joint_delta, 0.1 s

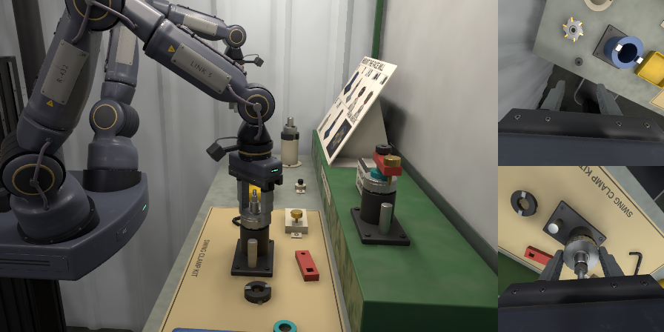R joints -28 35 -27 94 -6 56 145, 490 -166 95, 0 0 -100, -70 72 0, 58. L joints -4 7 -28 93 -16 74 2, 382 417 207, 0 0 -100, 38 -92 0, 53. Torso joints 532. Base. Camera 541 -916 442, -8 95 -31, 100 8 0

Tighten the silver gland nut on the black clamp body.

R469508455502532498646510 B500500500
